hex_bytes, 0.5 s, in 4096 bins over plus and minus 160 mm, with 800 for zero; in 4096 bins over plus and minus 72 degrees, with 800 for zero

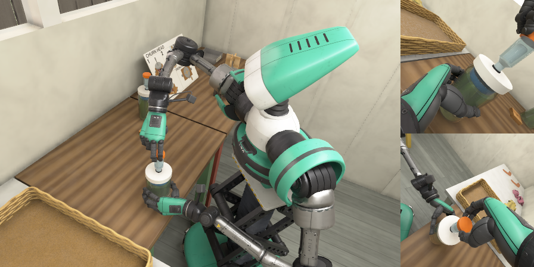R -67 627 654, 2 100 2, -7 2 -100, 32, tips 15 24 124, 24 70 125, 7 71 124, -10 42 56, -22 41 51. L -63 795 648, -42 23 88, 90 0 43, 86, tips 15 1 125, 21 -100 126, 4 -100 126, -13 -99 122, -28 -96 106. Base. Camera 880, 7 63 77, 99 -11 0

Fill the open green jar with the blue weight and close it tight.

7FD7FF8168008008009DE7E56D684E81289B8238048948268008008008008008008107FC7F88008008000CA7E2A618478046D57D97F67187FC7FB7857F97FF7E17F2800800800
